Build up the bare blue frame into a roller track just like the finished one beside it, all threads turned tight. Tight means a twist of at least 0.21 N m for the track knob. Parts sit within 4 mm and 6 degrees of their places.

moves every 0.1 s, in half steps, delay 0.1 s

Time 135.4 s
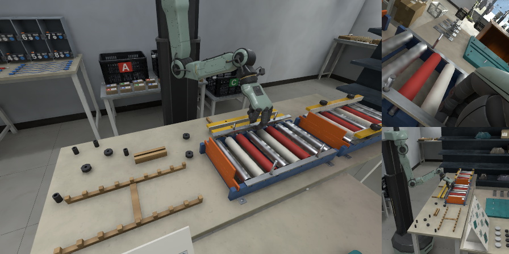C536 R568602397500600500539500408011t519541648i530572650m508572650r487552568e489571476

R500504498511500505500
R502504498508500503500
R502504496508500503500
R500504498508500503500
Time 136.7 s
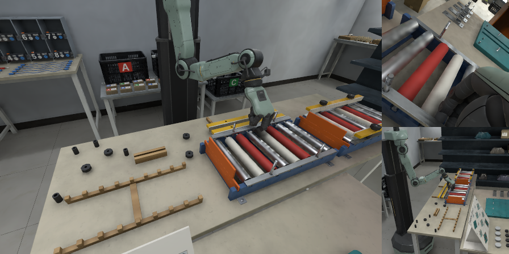C536 R568604396495599514539515409012t519541649i531571650m508572650r487552568e495569470

Ri500501500m500501500
Rt500500499i500502500m500501500
Rt500498500i500504500m500503500
Rt500494499i500508500m500507499r500498503
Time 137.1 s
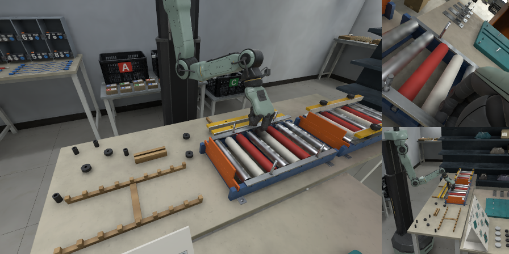C536 R568604396495599514539515409015t519538649i531573649m508573650r487552568e495569470

Rt500495500i500509500m500505499r500497507
Ri500508501m500503500r500497508
R500498500i500506501r500498507
R500486500i501505501r500499505
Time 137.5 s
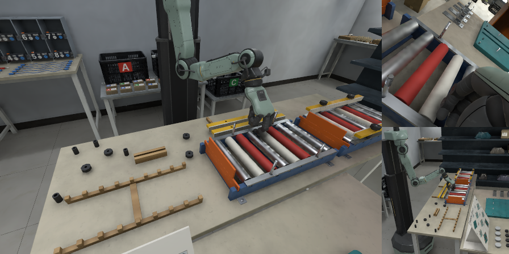C536 R568604396495599514539515409027t519534648i530580649m508579649r487549574e495569470

R498470498
R483456492498502500500i500497500r500500502
R462452482496502500500i500495500
R431454471496504498500i500495500
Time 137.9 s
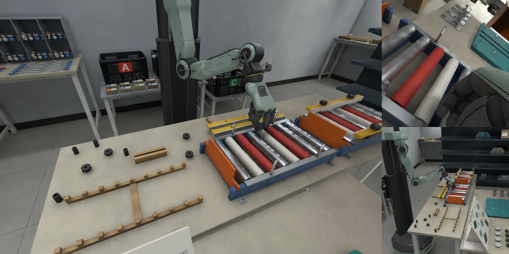C536 R566598396495599513538514409029t519533648i531584650m508579650r487548579e495569469

R404460461494506499500
R387470459494506499500
R380482462494506499500
R374494466494508499500
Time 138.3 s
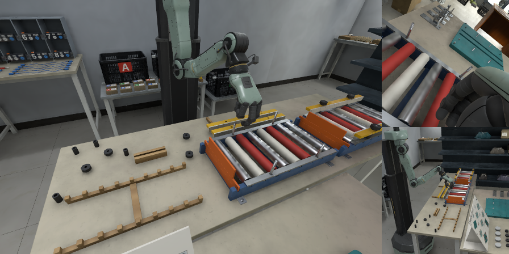C536 R547589388497600509535509407027t519533648i531579650m508579650r487548579e489570470

R373504472494508501500
R373514476494508501500
R377518478496508500500
R377520480496506502500
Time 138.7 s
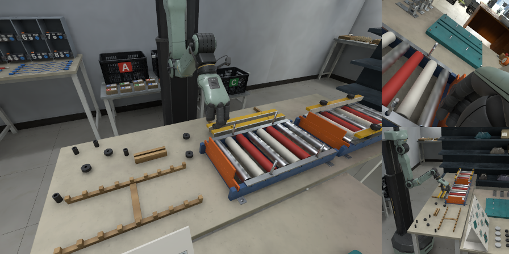C536 R520589381499600505530505405027t519533648i531579650m508579650r487548579e482571477

R378522482496506502500
R380524482496508500500
R380526482496508500500
R377528480496508500500
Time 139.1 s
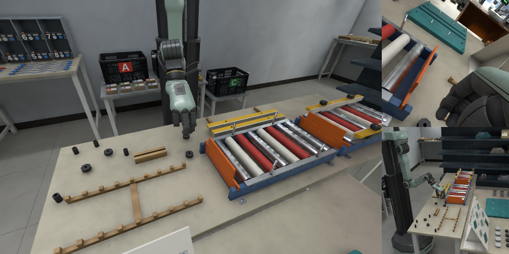C536 R493594377500600502526502403027t519533648i531579650m508579650r487548579e479571482

R373528478494508501500
R373528480494508503500
R373530480496508502500
R380530482496508502500
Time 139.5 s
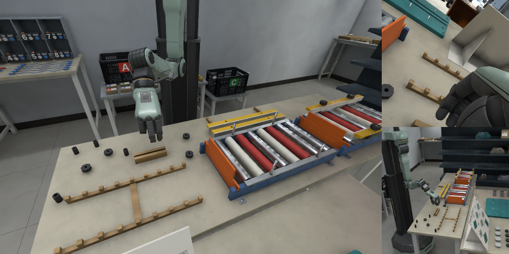C536 R466600372501600499520499402027t519533648i531579650m508579650r487548579e478571479

R390530483496506502500
R418530486498504502500
R447530491498504502500
R476520496
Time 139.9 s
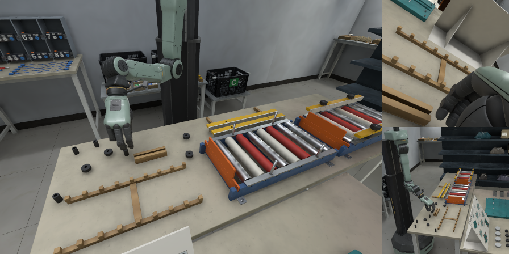C536 R442607369501600497516496401027t519533648i531579650m508579650r487548579e473570473

R492506499
R500500498
R500500498500500500500
hold
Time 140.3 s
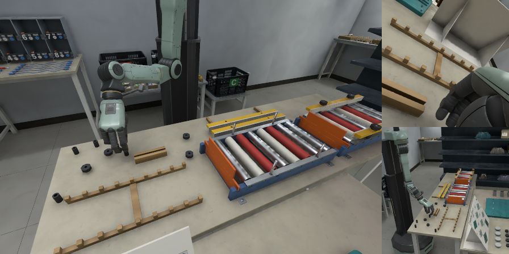C536 R439609368500600496515496401027t519533648i531579650m508579650r487548579e472570472

hold
R502506502
R502516502
R502528502
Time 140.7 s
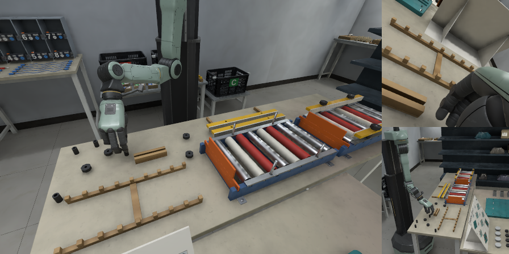C536 R439610368501600496515496401027t519533648i531579650m508579650r487548579e472570472

R500534500
R500530500
R500520500
R502510502
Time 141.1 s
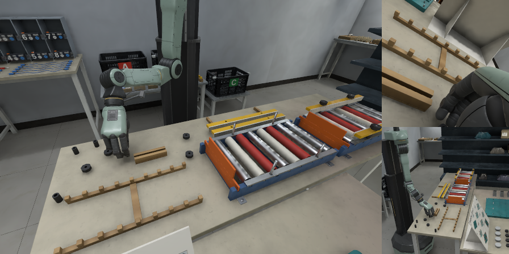C536 R439616368501600496515496401027t519533648i531579650m508579650r487548579e473570473

hold
R500500500
hold
Rt500499500i500499500
Rt501503500i500496500m500496500
Rt501504500i500495500m500495500
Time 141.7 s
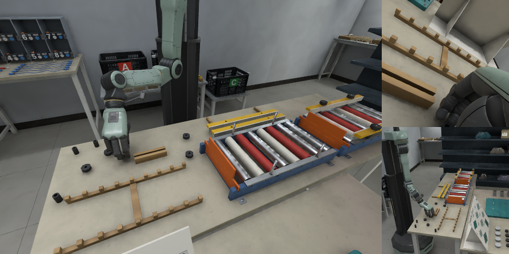C536 R439617368501600496515496401027t519533648i531579650m508579650r487548579e473571473

Ri500495500m500495500
Rt500503500i500495500m500495500
Rt500503500i500495500m500495500
Rt500503500i500494500m500495500
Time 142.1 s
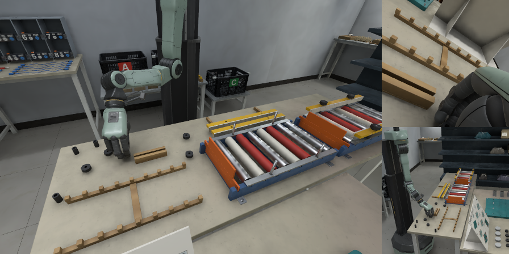C536 R439617368501600496515496401017t520537648i531573650m508573650r487548579e473571473

Rt500503500i500494500m500495500
Rt500503500i500494500m500495500
Rt500499500i500494500m500495500
Rt500502499i499498499m500499499
